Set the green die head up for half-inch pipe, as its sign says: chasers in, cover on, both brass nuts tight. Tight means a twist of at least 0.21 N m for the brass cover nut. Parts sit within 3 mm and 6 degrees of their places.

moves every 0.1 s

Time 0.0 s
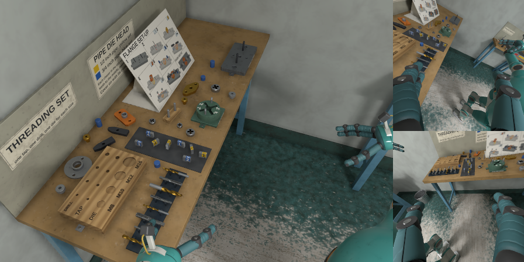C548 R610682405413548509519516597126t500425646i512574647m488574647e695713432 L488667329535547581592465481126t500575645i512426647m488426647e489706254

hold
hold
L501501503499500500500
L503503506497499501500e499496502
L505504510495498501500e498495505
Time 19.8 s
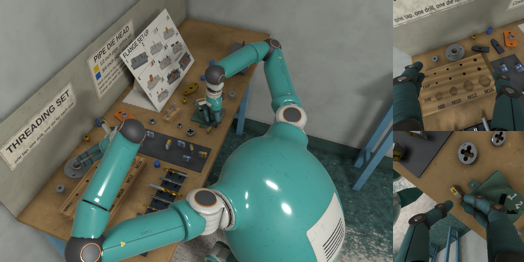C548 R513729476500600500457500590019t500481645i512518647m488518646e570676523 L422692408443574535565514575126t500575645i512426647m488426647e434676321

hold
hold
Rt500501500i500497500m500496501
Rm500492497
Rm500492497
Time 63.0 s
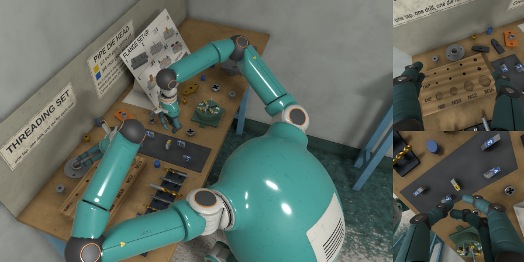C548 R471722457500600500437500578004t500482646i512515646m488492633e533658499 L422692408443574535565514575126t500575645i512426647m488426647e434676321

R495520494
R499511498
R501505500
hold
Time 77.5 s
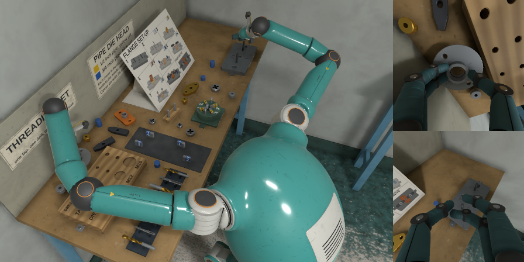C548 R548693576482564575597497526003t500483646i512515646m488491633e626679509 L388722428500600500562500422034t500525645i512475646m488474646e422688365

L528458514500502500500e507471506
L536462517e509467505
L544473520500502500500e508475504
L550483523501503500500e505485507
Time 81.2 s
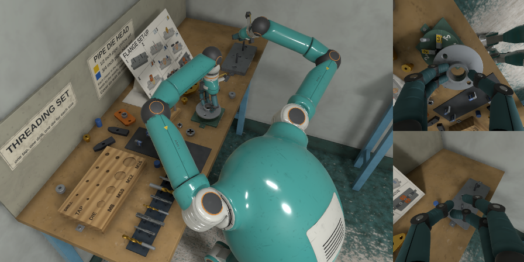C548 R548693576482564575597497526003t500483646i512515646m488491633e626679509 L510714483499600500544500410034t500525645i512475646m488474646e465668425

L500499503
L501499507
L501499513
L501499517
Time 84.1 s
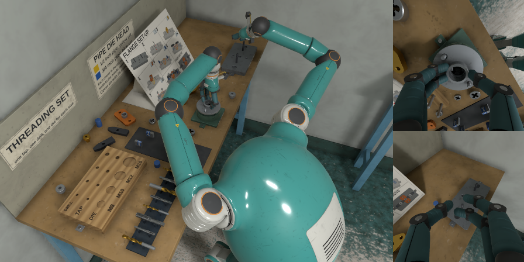C548 R548693576482564575597497526016t500479646i512519647m488505641e626679509 L511722496499600501545501410035t500526645i512474646m488474646e475674431

Rm500531509 Lt500502500i500499500m500498500
Rm500518503 Lt500503500i500498500m500498500
Lt500503500i500497499m500497499
Lt500504500i500496499m500496499
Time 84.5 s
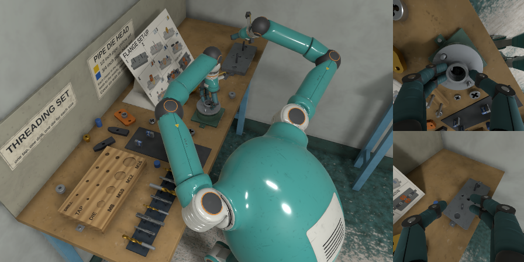C548 R548693576482564575597497526043t500469646i512530646m488529647e626679509 L511722496499600501544501410043t500530645i512470646m488470646e475674431

Rm500502500 Lt500504501i500496500m500497500
Li500498500
L500499501t500503500
Lt500503500
L500493500t500502500
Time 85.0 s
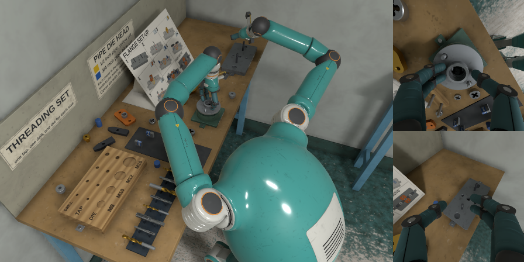C548 R548693576482564575597497526044t500469646i512530646m488530647e626679509 L511722496499600501545501410048t500533645i512468646m488468647e475674431

L500483500
R498500498500498497500 L500479500t500499500
R495501495500494493500 L501482500t500499500
R489503490499487485500 L500486499
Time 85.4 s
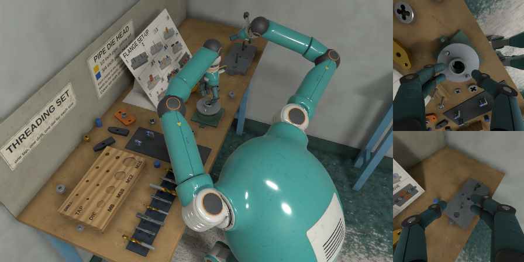C548 R547694575482566573594490532044t500469646i512530646m488530647e625679509 L511714496499600501544501410048t500533645i512468646m488468647e477670431

R483505485499480477500 L499489499500499501500
R478506481499475473500 L493488494501496501500
R476506479498471471500 L486486485502491502500e482485487
R476506479498469471500 L475486474503484504500
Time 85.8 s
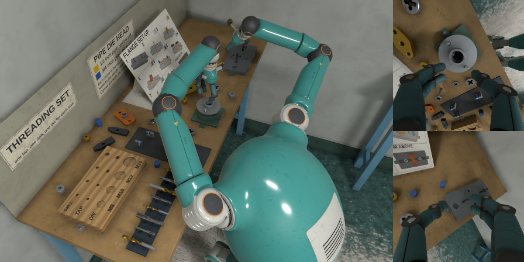C548 R537696566484575564563458565044t500469646i512530646m488530647e618675513 L506708492496600503553505415048t500533645i512468646m488468647e474666428

R476506479498468471500 L466489465505479506500
R476507479498467472500e478488506 L461492459507476506500
R475507478497466474500 L459492457507474506500
R476506478497466475500 L459492457508474505500
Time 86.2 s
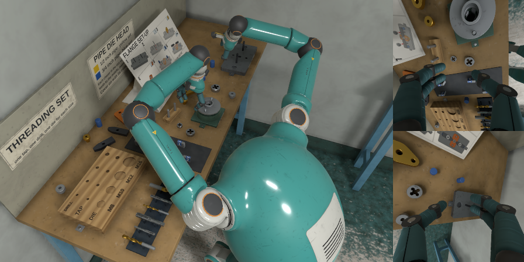C548 R527699557487583554504447584044t500469646i512530646m488530647e608670516 L489704475484598511579519441048t500533645i512468646m488468647e455660412

R477507479497465476500 L460492457509474505500e468486453
R477507479496464478500 L460493457509474505500e472487451
R476507479496463479500 L460493457510475504500e475491449
R476507479496462480500 L459492457511475504500
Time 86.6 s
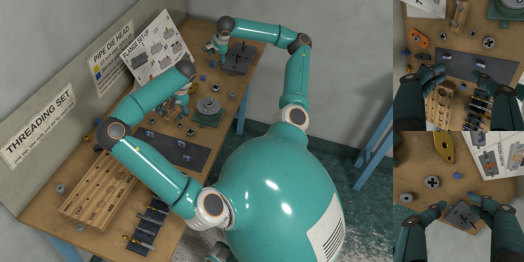C548 R516703548490590542444460572044t500469646i512530646m488530647e597667518 L470701456472594518593532479048t500533645i512468646m488468647e442655391

R476507479495461481500 L459492457512475503500
R476506479495461483500e474494501 L460492458513476503500
R476507479495461484500e473494500 L459493458514476503500
R476507479495460486500e474495499 L459493458514477502500
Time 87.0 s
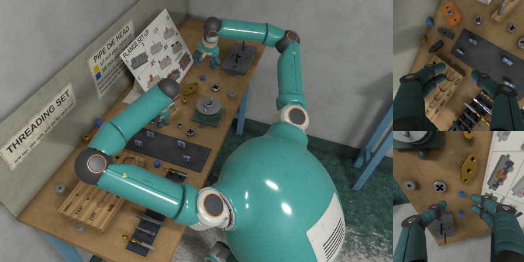C548 R506706538493595529405485529044t500469646i512530646m488530647e585664519 L452697438460588525591535521048t500533645i512468646m488468647e434656366

R476507479494459487500 L459493458515477501500
R476506479493459488500 L459492458516478501500
R477507479493459490500 L459492458517478501500
R477510479493459491500 L461493459517479501500
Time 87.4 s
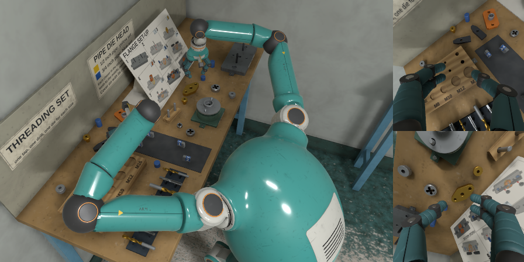C548 R495709529496599515405501469044t500469646i512530646m488530647e573665519 L433694420450580532577526558048t500533645i512468646m488468647e432663338

R477514479493458492500e473504498 L464493462516481500500
R477521480493459494500e475508499 L471495470513486500500
R478528481493462496500e477512500 L481496481509491500500
R483531485494470498500 L490498491504495500500
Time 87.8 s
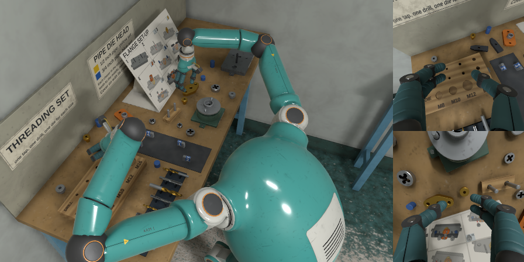C548 R486719520500600503438502421044t500469646i512530646m488530647e561668518 L422692408444575535565514575048t500533645i512468646m488468647e437671320

R488528491496480499500 L496499497
R494521495497489500500
R498512498499496500500
R500505500
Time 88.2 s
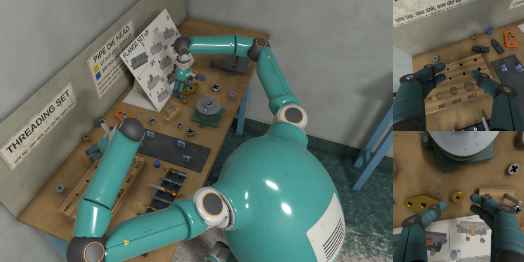C548 R483727518500600500450500413044t500469646i512530646m488530647e558673519 L422691408443575535565514575048t500533645i512468646m488468647e438671319

hold
R500501500
hold
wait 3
R500503501t500502499
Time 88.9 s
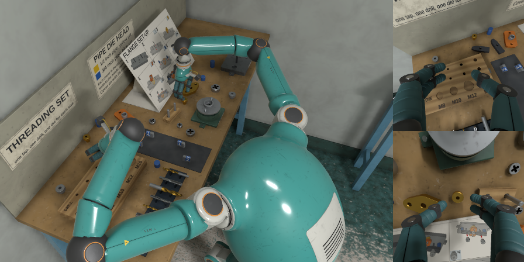C548 R483727518500600500450500413044t500469646i512530646m488530647e558673519 L422691408443575535565514575048t500533645i512468646m488468647e438671319

R501506501t500505499i500497500m500497500
R501510502t500502500i500498500m500498500
R501513502t500503500i500497500m500497500
R501514501t500499500i500500501m500499500
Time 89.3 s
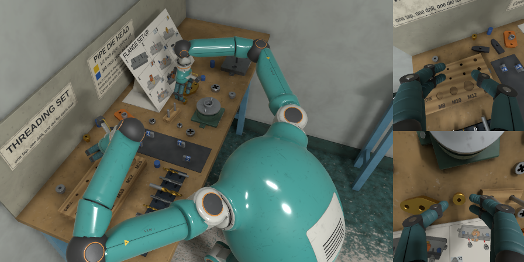C548 R484731518500600500450500413039t500472645i512528646m488528647e559675520 L422691408443575535565514575048t500533645i512468646m488468647e438671319

R500513500
R500509500i500501500
R500505500
hold
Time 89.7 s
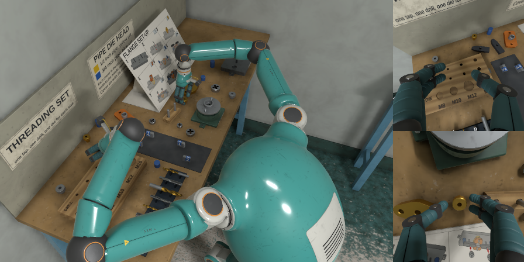C548 R484735518500600500450500413039t500471645i512528647m488527646e559677521 L422691408443575535565514575048t500533645i512468646m488468647e438671319

hold
hold
Rt500508500i500492500m500492500
Rt500511500i500488500m500488500
Rt500511500i500488500m500489500
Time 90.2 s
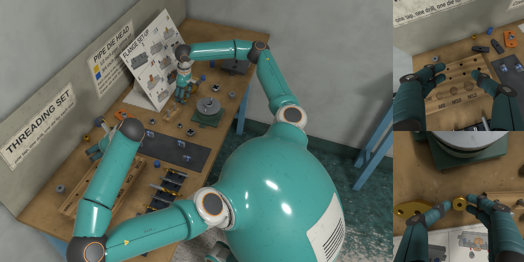C548 R484736518500600500450500413024t500479645i512520647m488520647e559677521 L422691408443575535565514575048t500533645i512468646m488468647e438671319

Rt500503499i500497499m500497499
Rt500507497i500496498m500495498
Rt500512495i500493497m500491496
Ri500492497
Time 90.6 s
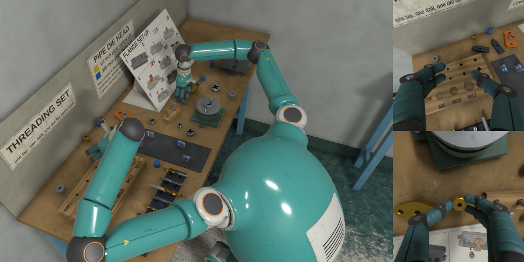C548 R484736518500600500450500413019t500482644i512518646m488518646e559677521 L422691408443575535565514575048t500533645i512468646m488468647e438671319

R500500500t500512496i500490497m500489497
Rt500512496
Rm500488496
Rt500513495
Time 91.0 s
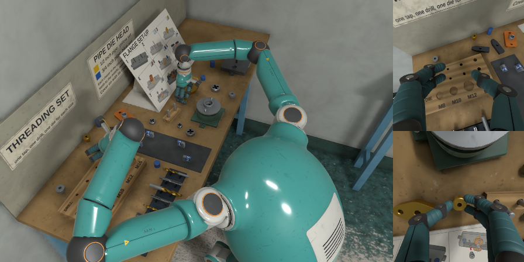C548 R484736518500600500450500413019t500482645i512517646m488518646e559677521 L422691408443575535565514575048t500533645i512468646m488468647e438671319

R500497500t500514495i500490497
R500493500
R500485500500499500500e502490497
R502476500500496500500
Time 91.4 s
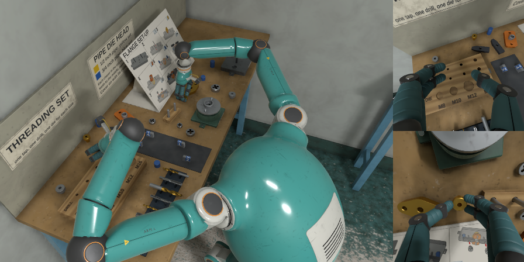C548 R484731519500600500451500413018t500482645i512517646m488518646e559675520 L422691408443575535565514575048t500533645i512468646m488468647e438671319

R506467498500488500500
R511462496500477500500
R516461494500467500500
R520463493500460500500
